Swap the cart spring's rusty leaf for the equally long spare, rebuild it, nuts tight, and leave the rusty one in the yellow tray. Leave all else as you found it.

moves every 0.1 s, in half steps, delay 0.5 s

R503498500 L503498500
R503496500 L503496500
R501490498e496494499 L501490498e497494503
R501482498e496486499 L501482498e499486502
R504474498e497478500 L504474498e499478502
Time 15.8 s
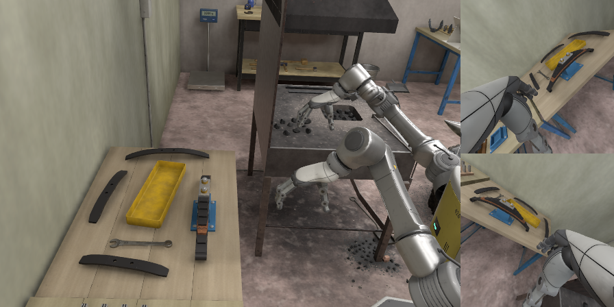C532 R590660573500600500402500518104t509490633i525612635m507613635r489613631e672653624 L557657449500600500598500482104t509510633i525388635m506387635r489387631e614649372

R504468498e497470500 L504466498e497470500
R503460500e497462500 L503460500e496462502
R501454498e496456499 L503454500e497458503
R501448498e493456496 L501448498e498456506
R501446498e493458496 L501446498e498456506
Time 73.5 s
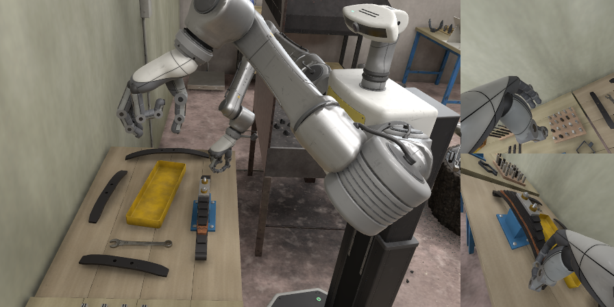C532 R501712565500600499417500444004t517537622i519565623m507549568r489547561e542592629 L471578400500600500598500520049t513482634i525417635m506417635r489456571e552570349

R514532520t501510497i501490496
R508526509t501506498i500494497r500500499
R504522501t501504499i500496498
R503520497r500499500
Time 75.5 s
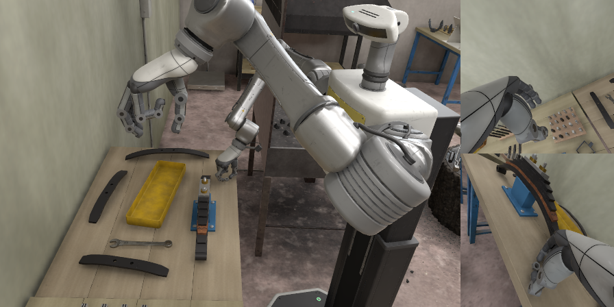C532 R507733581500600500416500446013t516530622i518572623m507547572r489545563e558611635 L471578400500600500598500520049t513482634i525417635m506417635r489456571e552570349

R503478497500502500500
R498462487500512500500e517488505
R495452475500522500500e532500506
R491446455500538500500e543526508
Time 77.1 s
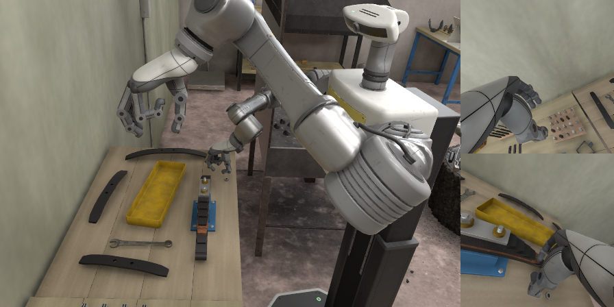C532 R498701549500600499410501544014t516529622i518572623m507547580r489543571e555651624 L471578400500600500598500520049t513482634i525417635m506417635r489456571e552570349

R491478474501526498500e409420439
R486478456500542497500e402420409
R479476433500560497500e395424377
R475478422501570498500e412444370
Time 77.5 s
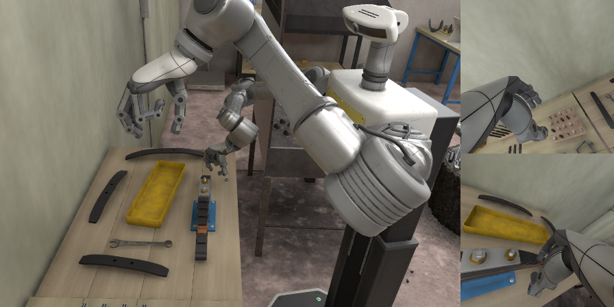C532 R495695539499600499425500566014t516529622i518572623m507547580r489543571e523643610 L471578399500600500598500520049t513482634i525417635m506417635r489456571e552570349

R475490419501572498500e435466380
R480502432501562498500e457480401
R485512453500544500500e473484431
R493518475499526502500e486492458
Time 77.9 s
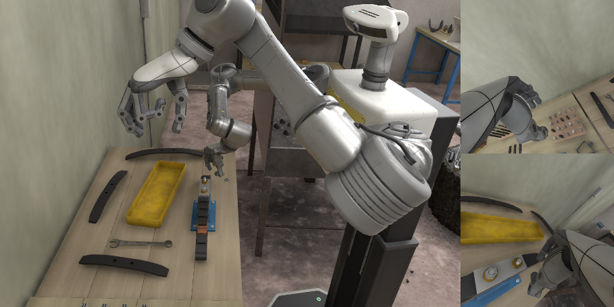C532 R493691532500600499445501583014t516529622i518572623m507547580r489543571e502626596 L471577400500600500598500520049t513482634i525417635m506417635r489456571e552570349

R498524490500512500500e493500475
R500522497500504500500e495496485
R500518500e496496489
R500510500t501504500i501497501e497492492
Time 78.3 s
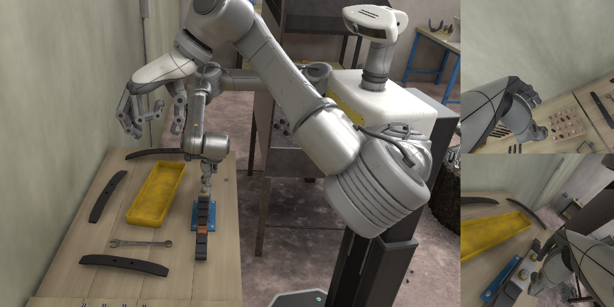C532 R488690516500600501490500599014t516529622i518572623m507547580r489543571e488617571 L470578399501600500598499520049t513482634i525417635m506417635r489456571e552570349

R502504501t501505500i501496501e497488495
Rt501505500i501495500e497486495
Rt501505500i500494500m500500501
Rt501505500i500494500
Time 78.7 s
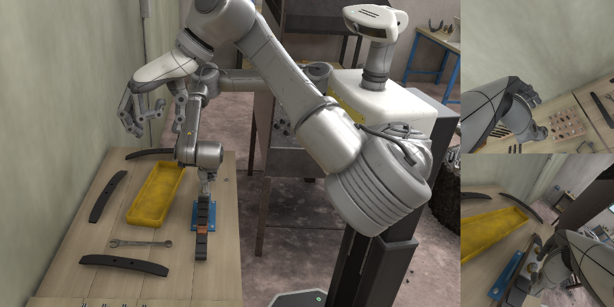C532 R487695513500600501499499600014t516529622i518572623m507547580r489543571e486616565 L471578399500600500598500520049t513482634i525417635m506417635r489456571e552569349

Rt501505500i500499500
Rt500501500i500498499
Rt500505498i501494497m500500499r500500499
Rt501509496i502489495m500500497r500500497
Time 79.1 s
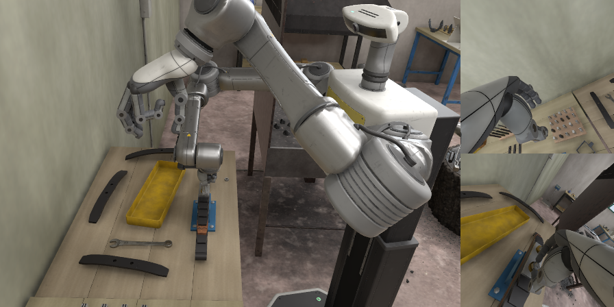C532 R487696513500600500498500600007t517534623i519568624m507547580r489543571e485614563 L471578399500600500598500520049t513482634i525417635m506417635r489456571e552569349

Rt501512495i503486493m500500496
Rt501511496r500500497
Rt501511496i502488494m500500497r500500497
Rt501511496m500500497r500500497
Rt501511496i502488495m500500497r500501497
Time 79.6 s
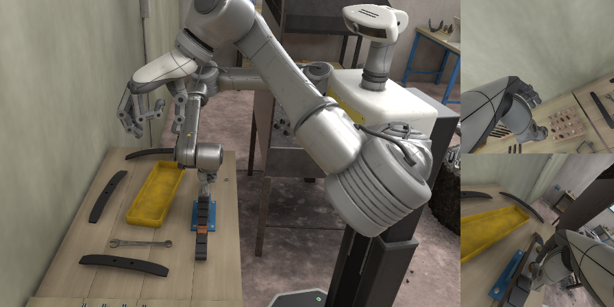C532 R487696513500600500498500600003t517537622i518566624m507547580r489544571e485614563 L471578399500600500598500520049t513482634i525417635m506417635r489456571e552569349

Rt501511496i502488495m500500497r500501497
R500498500500476500500t501511496m500500497r500501497e493468486
R502498501500432500500t501511496m500500497r500501497e488424471
R502498501500398500500e493418478
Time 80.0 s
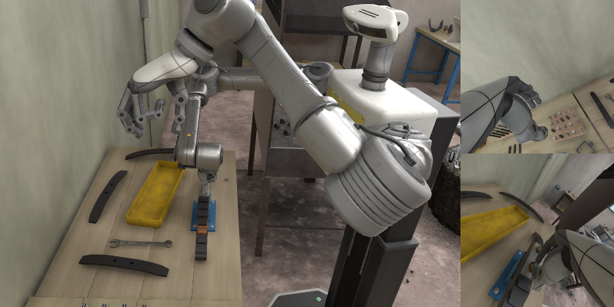C532 R487696514500600500498500600002t518538622i519565623m507547576r489544567e485614563 L471578399500600500598500520049t513482634i525417635m506417635r489456571e552569349

R500498503500386500500t501511496m500501497r500501498
R500498503500386500500t501511496r500501499
R500498503500388500500t501511496r500501499e514446533
R499500502500388500500t501511496m500501499
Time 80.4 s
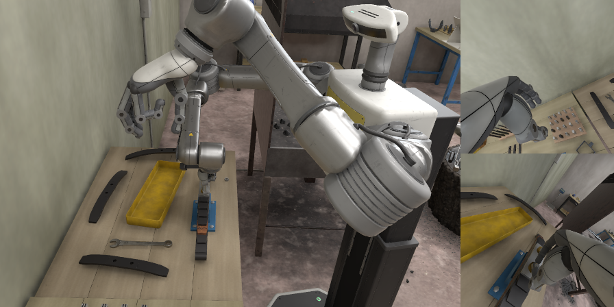C532 R487696514500600500485500599002t518538622i519565624m507547572r489545563e485611562 L471578400500600500598500520049t513482634i525417635m506417635r489456571e552570349

R499500502500388500500t501512496e531452574
R500498500500388500500t501512495i502489495
R502500501500388500500t501512495e547460589
R500500500498388499500t501512495e556478600
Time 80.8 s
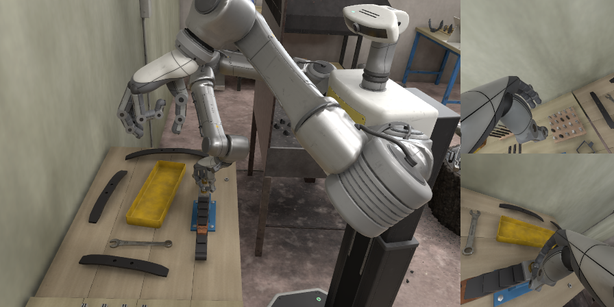C532 R487696514500600500417500556002t518538622i519565624m507548569r489546561e485596562 L471578399500600500598500520049t513482634i525417635m506417635r489456571e552570349

R502500501498388499500t501512496e551484582
R503500500498388499500t501512496e524468524
R501500496497390500500
R498498496496414499500t500505498i501493498
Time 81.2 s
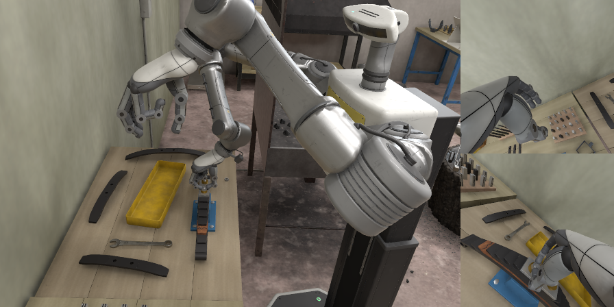C532 R486696514500600501403500475003t517537622i519564623m507549568r489546560e491585576 L471578400500600500598500520049t513482634i525417635m506417635r489456571e552570349

R500498497498458499500t500500499i500499500
Rt500499500i500501500
hold
Rt500500499i500501500
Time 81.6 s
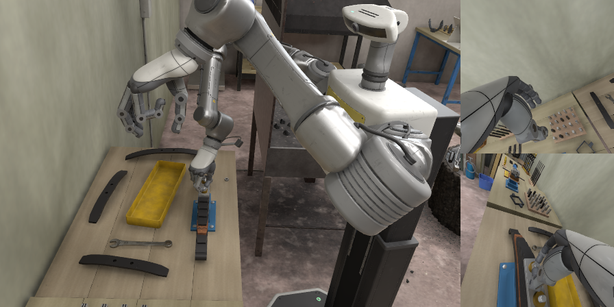C532 R486696514500600501453501412003t518538622i518565624m507549568r489546560e499579590 L471578400500600500598500520049t513482634i525417635m506417635r489456571e552570349

Rt500499500i500501500
Rt499496500i499504500
Ri499505499
Ri500503500m500500501r500499501
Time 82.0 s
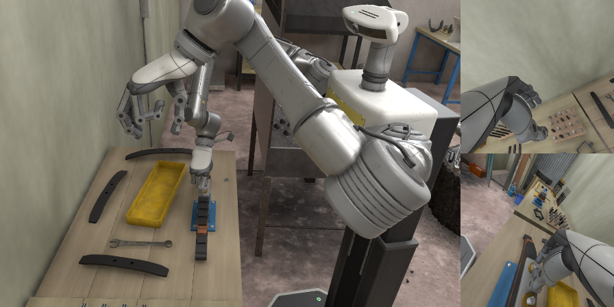C532 R486696514500600500481500402005t517536622i518566624m507549568r489546560e496570579 L471578399500600500598499520049t513482634i525417635m506417635r489456571e552570349

Ri500501500m500499506r500498505
Rt500499500r500499506
Rm500500506r500499506
Rm500500506r500499506
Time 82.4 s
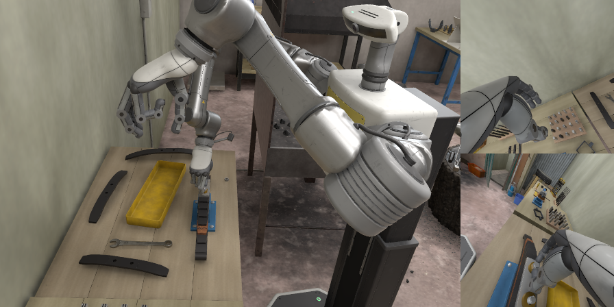C532 R486696514500600500481500402009t517534622i518568624m507549568r489546560e496570579 L471578399500600500598500520049t513482634i525417635m506417635r489456571e552570349

Rm500500506r500499505
hold
R503498500500520500500
R504500498500558500500e529572594
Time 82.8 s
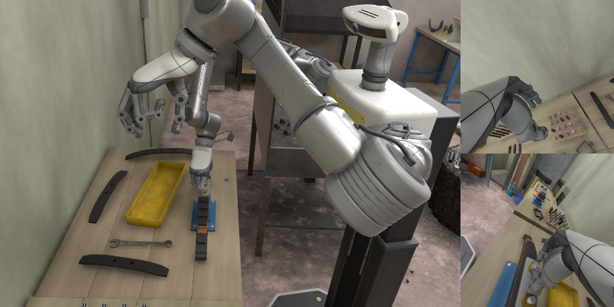C532 R486696514500600500480500402011t517532622i518571624m507547573r489545565e496570579 L471578400500600500598500520049t513482634i525417635m506417635r489456571e552570349

R507500501500588500500e545618627
R506500511500604500500
R503496508500616503500e507612535
R502496501500622503500e470592474
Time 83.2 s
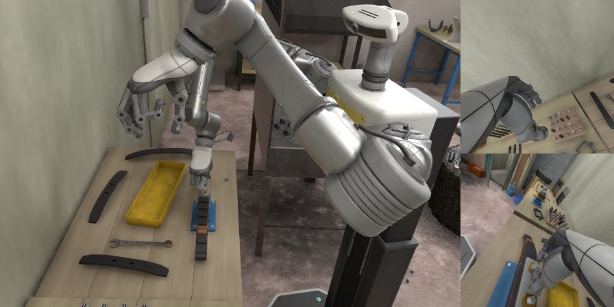C532 R486696514500600500479500402012t517531622i518571624m507547579r489544571e496570579 L471578399500600500598500520049t513482634i525417635m506417635r489456571e552570349

R501498493500622503500e444580430
R501498493500622503500e440574405
R504498495503622503500
R507498498503620503500e452554397
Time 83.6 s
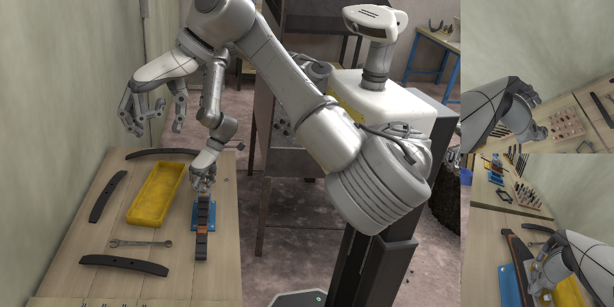C532 R487697515501600501423502436012t516531622i518571624m507548580r489544571e503590599 L471577400500600500598500520049t513482634i525417635m506417635r489456571e552570349

R507500498503620500500e454508388
R505500497503620500500e457464391
R501498496503622500500e468446403
R498496496503622500500e483470437
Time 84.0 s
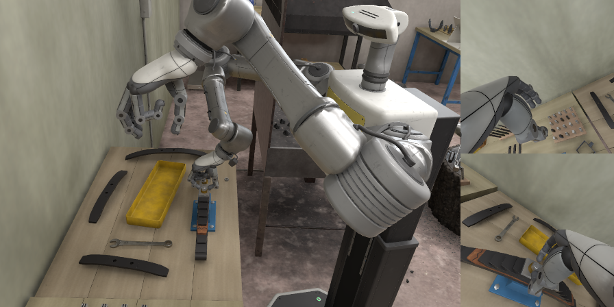C532 R486696514501600499402501522012t516531622i518571624m507548580r489544571e495607589 L470578399501600500598499520049t513482634i525417635m506417635r489456571e552570349

R498496496502622501500
R500500500500622500500
R500500503498622499500
R499500502498622499500e514534542
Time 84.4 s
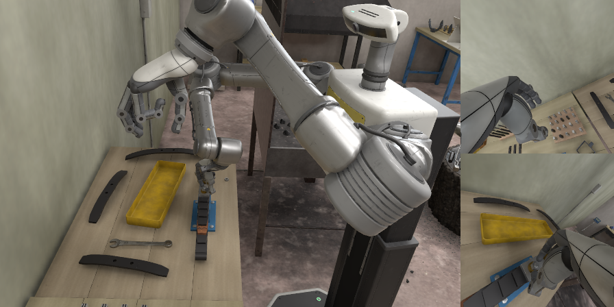C532 R488697514501600499455501589012t516531622i518571624m507548580r489544571e486611568 L471578400500600500598500520049t513482634i525417635m506417635r489456571e552569349

R499500502500620500500
R498500499500620500500
R500498500497622500500
R500500503499622502500e547526592
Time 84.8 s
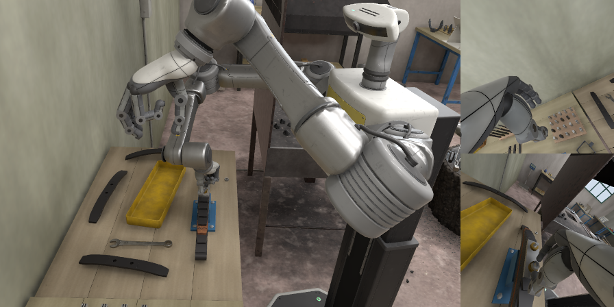C532 R487696513500600500542500591012t516531622i518571624m507548580r489544571e485611562 L471578399500600500598500520049t513482634i525417635m506417635r489456571e553569349

R499500504499622502500
R497500503497622500500
R497498503497622500500
R500498503497622500500
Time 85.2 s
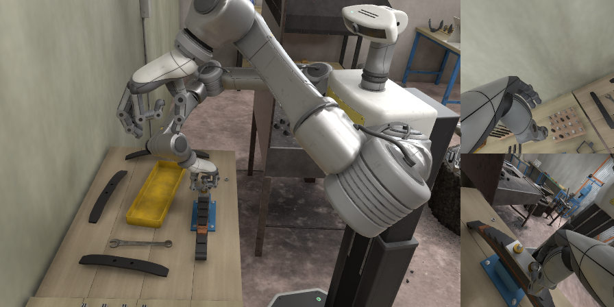C532 R487696513500600501597500524012t517531622i518571624m507548580r489544571e489617574 L471578399500600500598500520049t513482634i525417635m506417635r489456571e552570349

R502498501499620502500t500501500i500498500
R502498501497606503500t501504500i501495500
R503498500497590503500e523450528
R501498498497576503500t501504500i501495500e497424503 Le495502503
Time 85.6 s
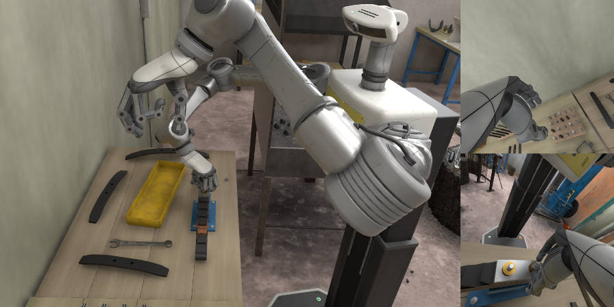C532 R486696513500600501579501439012t517531622i518571624m507548580r489544571e500620594 L471578400500600500598500520049t513482634i525417635m506417635r489456571e552569349

R501496498497548500500t501504501i500501500e489438491
R501496498497518500500t500504501i499502500
R503498500t500501500i500498499
R503498500499494502500t501504498i501493498m500499499r500500499
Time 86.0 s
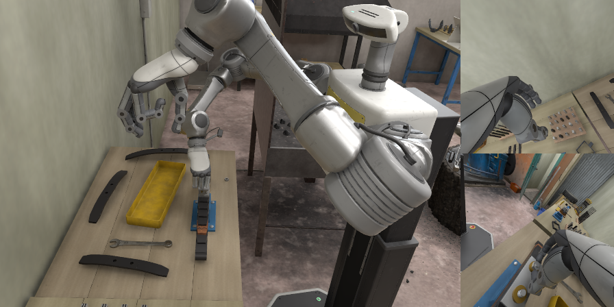C532 R486697514500600501509501400009t517533622i518568624m507548580r489544571e512615609 L471578400500600500598500520049t513482634i525417635m506417635r489456571e552569349

R503500500502468501500t501508496i502488496m500500496r500500497
R501500498500442500500t501511496i502487495
R503498497498430499500t501510497i502488495m500500497r500500497
R504500498500412500500t501511497m500500497r500500497
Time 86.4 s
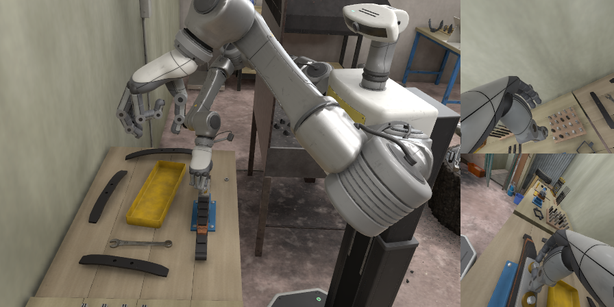C532 R486696514500600500480500402006t517536623i518568624m507548580r489544571e511603609 L471578399500600500598500520049t513482634i525417635m506417635r489456571e552569349

R504500498500394500500t501511496m500500497r500500497
R503500497500382500500t501511496m500500497r500501497
R503500497500380500500t501511496m500500497r500501497e431514408
R504500498502378501500
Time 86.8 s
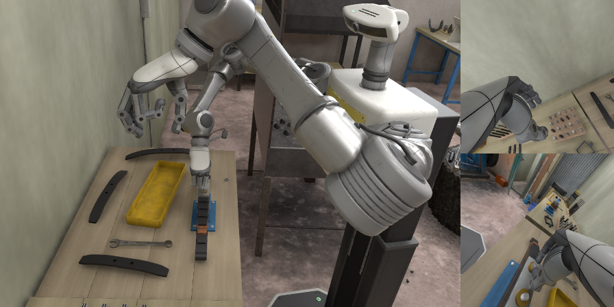C532 R486696514500600500509500400003t518537622i519565623m507548576r489544568e511608609 L471578399500600500598500520049t513482634i525417635m506417635r489456571e552569349

R504500498503378500500t501511496m500500497r500501497
R504500501504378501500
R504500501503380503500t501511496m500501497r500501498
R504500501503380503500
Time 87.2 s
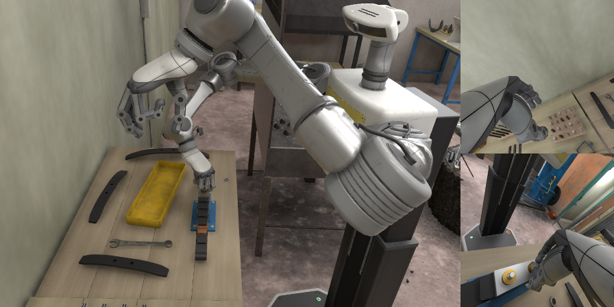C532 R486696513500600499577499436003t517537622i519564623m507547573r489544565e503616599 L471578400500600500598500520049t513482634i525417635m506417635r489456571e552569349

R503500503503378503500
R503500503503378503500e475464428
R502500501503380503500
R502500501502380501500
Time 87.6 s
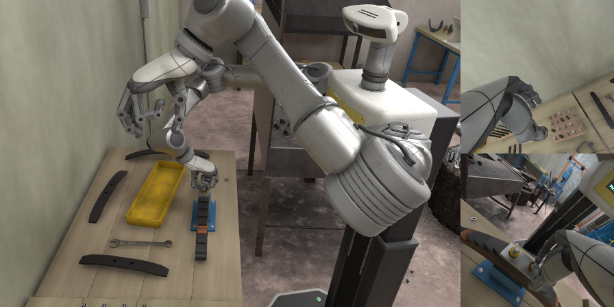C532 R487696513500600499598500521003t517537622i519564623m507547570r489546561e491616580 L471578399500600500598500520049t513482634i525417635m506417635r489456571e552569349

R500500503502378501500
R500500503502378501500
R500500503500378503500
R500500503500380503500
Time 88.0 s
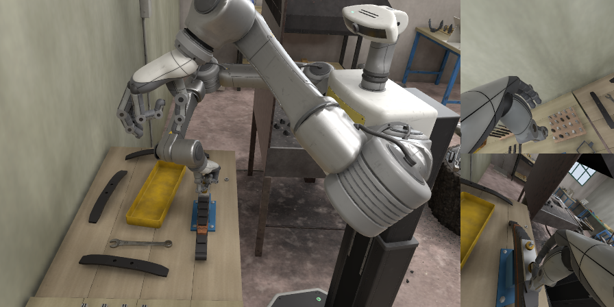C532 R487696513500600499545501589003t518537622i519564623m507548568r489546561e485610565 L471578399500600500598500520049t513482634i525417635m506417635r489456571e552569349

R499500502499378502500
R499500502500378500500
R499500502499380502500
R500500500499380502500
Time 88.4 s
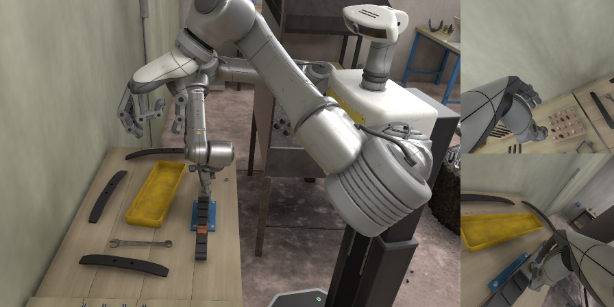C532 R487696514501600500458500591003t518538622i519565623m507548568r489546561e484602559 L471578399500600500598500520049t513482634i525417635m506417635r489456571e552570349

R500500500500380500500e549460596
R501500498500380500500e560482614
R502500501498380499500e556488591
R503502500498378499500e526468528
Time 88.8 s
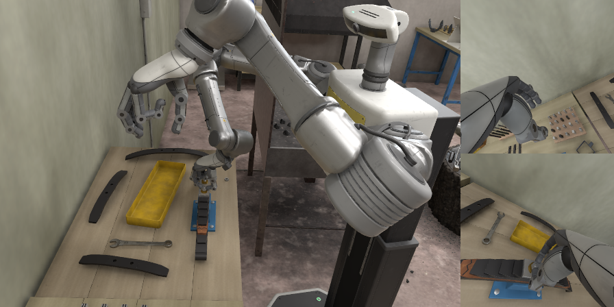C532 R487696514500600500403500524003t518537622i519565623m507548568r489546561e486591566 L471578399500600500598500520049t513482634i525417635m506417635r489456571e552570349

R501500496496382499500t501509497r500501499
R501498496496418499500t501504499i501494498
R501498498500464500500t500501500i500500501r500499500
Rt500499500i500501500r500499501
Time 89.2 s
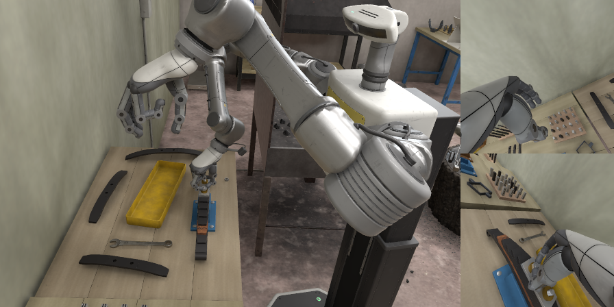C532 R486696514500600501421501439003t518537622i519565623m507548568r489546561e496582586 L471578400500600500598500520049t513482634i525417635m506417635r489456571e552570349

Ri500501500
R502500501i500501499
Rt500498500i500502500
Rt500497500i500503500
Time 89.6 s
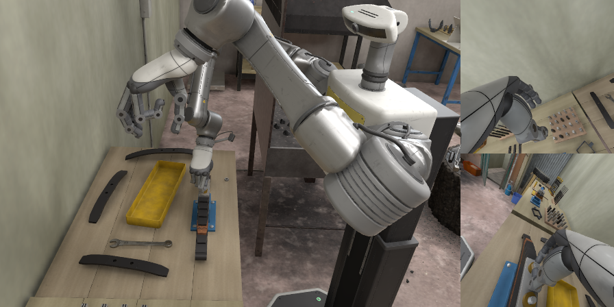C532 R486696514499600500480500402004t517537622i519565623m507548568r489547560e497571581 L470578399501600500598499520049t513482634i525417635m506417635r489456571e552570349

Ri500504500
Rt500498500i500502500m500499504r500499503
Rt499498500i499501500m500499506r500499506
Rm500500506r500499506
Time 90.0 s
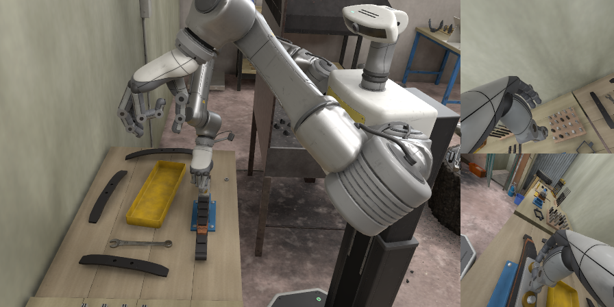C532 R486696514500600500481500402006t517536622i519567623m507548568r489546561e496570579 L471578400500600500598500520049t513482634i525417635m506417635r489456571e552569349

Rm499500507r500499506
Rm499500506r500499505
Rm500499505
R503498500500502500500m500500502
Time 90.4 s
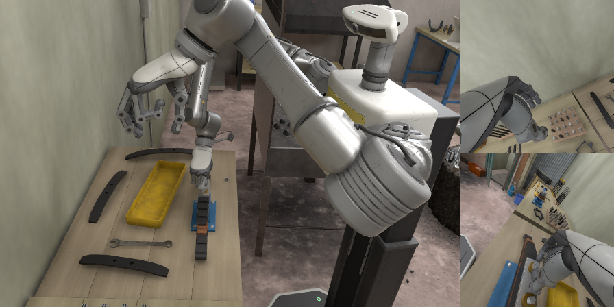C532 R486696514500600500481500402010t517533622i519570623m507548570r489545563e496570579 L471578399500600500598500520049t513482634i525417635m506417635r489456571e552570349

R504500498498532499500m500500502
R504502498498576499500m500500501e534588607
R506500505501604498500
R505496512502616501500e523620571
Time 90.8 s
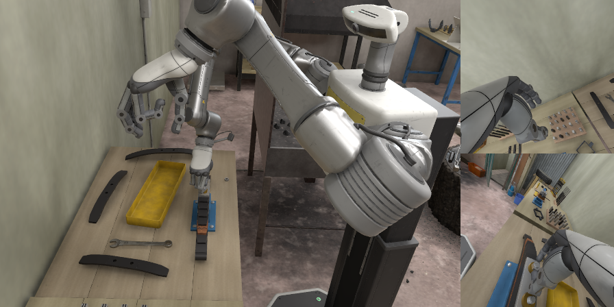C532 R486696514500600500481500402011t517531622i518571624m506547578r489544570e496570579 L471578399500600500598500520049t513482634i525417635m506417635r489456571e552570349

R502496507500620503500e488598505
R501496496499622504500
R504500493500622503500e439576418
R504500495503622503500e438568401
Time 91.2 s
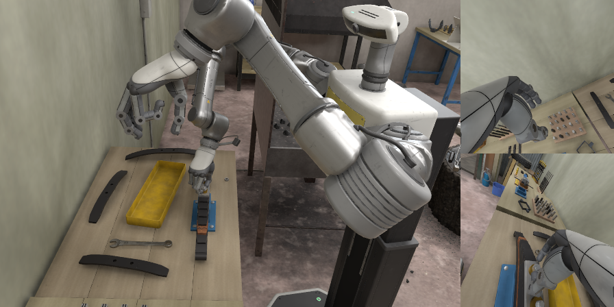C532 R486697513501600500447501415012t516531622i518571624m507547580r489544571e499578590 L471578399501600500598499520049t513482634i525417635m506417635r489456571e552570349

R504498498503622503500
R507498498503620500500e459544398
R507500498503620500500e457492391
R504498495503622500500e463456396
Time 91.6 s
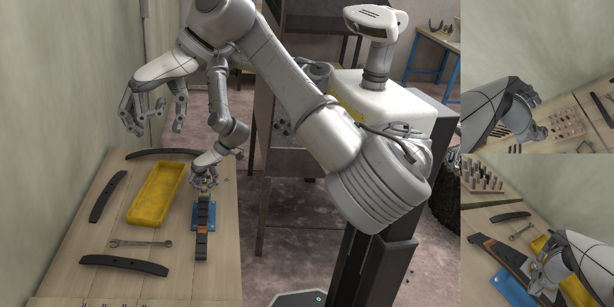C532 R487696514501600499401501488012t517531622i518571624m507547580r489544571e499600595 L471578400500600500598500520049t513482634i525417635m506417635r489456571e552570349

R501496496503622500500e476456424
R500496497503620500500e490490462
R500498500501622498500
R500500500500622500500
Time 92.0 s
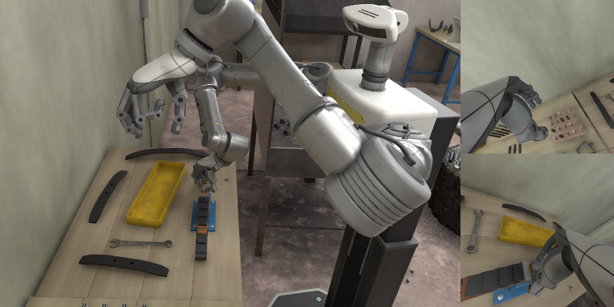C532 R487696514501600499428502570012t517531622i518571624m507547580r489544571e489613575 L471578400500600500598500520049t513482634i525417635m506417635r489456571e552569349

R499500502500622500500
R499500502498622499500
R499500502498622499500
R499498502500620500500
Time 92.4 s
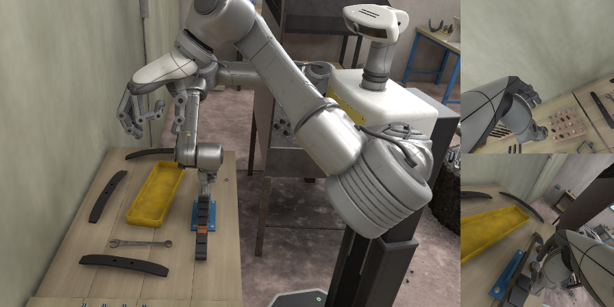C532 R487696513500600500510500600012t517531622i518571624m507547580r489544571e484606560 L471578399500600500598500520049t513482634i525417635m506417635r489456571e552569349

R500498503499622502500
R500500503497622500500
R500500503497622500500
R500498503497622500500
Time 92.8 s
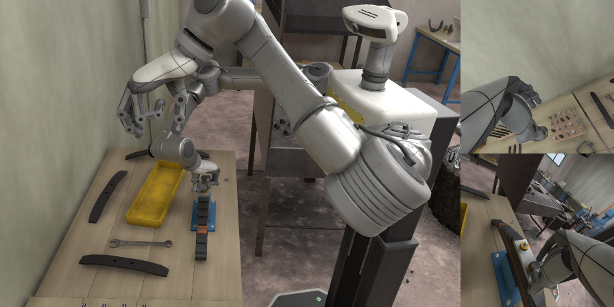C532 R487696513500600500584500554012t517531622i518571624m507547580r489544571e487615568 L471578399500600500598500520049t513482634i525417635m506417635r489456571e552569349

R500498503499622502500
R500498503499622502500
R500496503496612502500t500503500i500497500
R503496503496596502500t501504500i501495500
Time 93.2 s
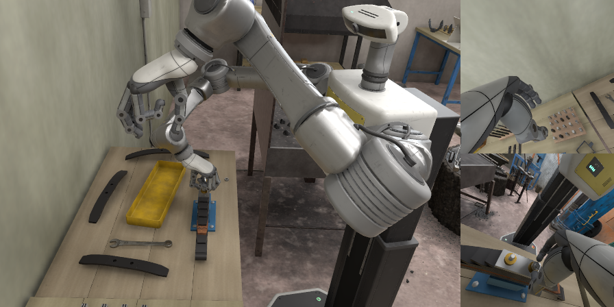C532 R486696513500600501595500468012t517531622i518571624m507547580r489544571e495619586 L471578399500600500598500520049t513482634i525417635m506417635r489456571e552570349

R503498500499586502500e510432516
R501498498499564502500t501504500i500499500e491428495
R501496498497530500500t501504501i500501500
hold
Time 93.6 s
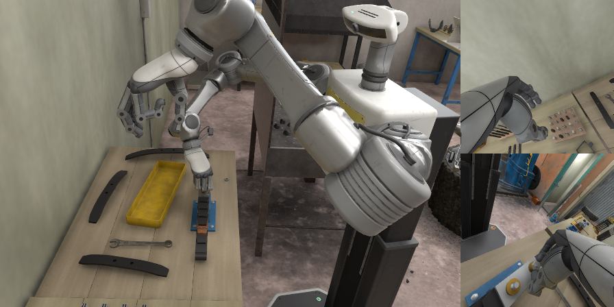C532 R486696514500600502535502406011t517531622i518571624m507547580r489544571e508617605 L471578400500600500598500520049t513482634i525417635m506417635r489456571e552570349

Rt500502499i500496499
R503498500499482502500t500506497i501491497m500500497r500500498
R503500497502452501500t501510496i502488495r500500497e506566502
R503500497500430500500t501510496i502489495m500500496r500500497
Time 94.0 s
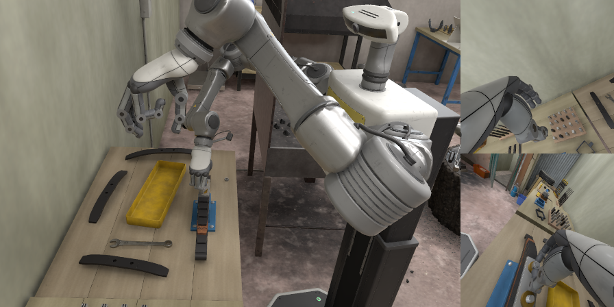C532 R486696514500600501482501402006t517535622i518567624m507547580r489544571e511604609 L471578400500600500598500520049t513482634i525417635m506417635r489456571e552570349

R503498500498416499500t501511496i502489495m500500497r500500497
R503498497500398500500t501511497m500500497r500500497
R504498495500384500500t501510497m500500497r500500497
R505498497500378500500t501510497m500500497r500501497
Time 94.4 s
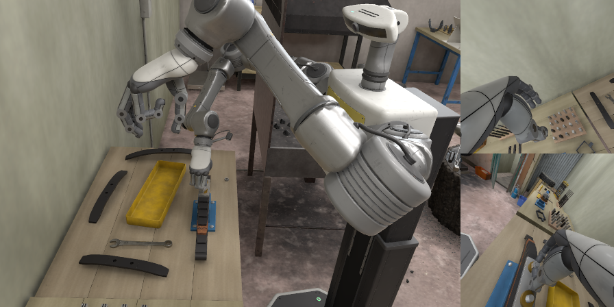C532 R486696514500600500490500400003t518537622i518566623m507547579r489544570e512605610 L471578400500600500598500520049t513482634i525417635m506417635r489456571e552569349

R504500498502378501500t501511496m500500497r500501497
R504500498502380501500t501511496m500500497r500501497
R506498500502380501500t501511496m500500497r500501497
R504498501503378503500t501511497m500501497
